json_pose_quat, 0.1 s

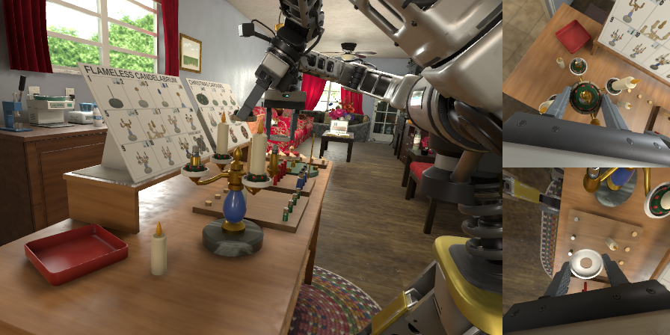R 400 -220 238, 0 0 -100, 87 49 0, 57. L 421 -7 304, 47 16 -87, 33 -94 0, 55. Base. Camera 186 566 340, 34 -91 -24, -93 -36 7
{"right": {"position": [0.400, -0.220, 0.238], "rotation": [0.001, 0.504, 0.864, -0.001], "gripper": 0.057}, "left": {"position": [0.421, -0.007, 0.304], "rotation": [0.042, -0.953, -0.163, -0.254], "gripper": 0.055}, "base": [0.000, 0.000, 0.000]}

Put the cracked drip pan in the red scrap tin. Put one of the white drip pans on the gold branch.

{"right": {"position": [0.389, -0.170, 0.254], "rotation": [0.000, 0.505, 0.863, 0.000], "gripper": 0.047}, "left": {"position": [0.451, 0.039, 0.308], "rotation": [0.044, -0.952, -0.163, -0.254], "gripper": 0.045}}
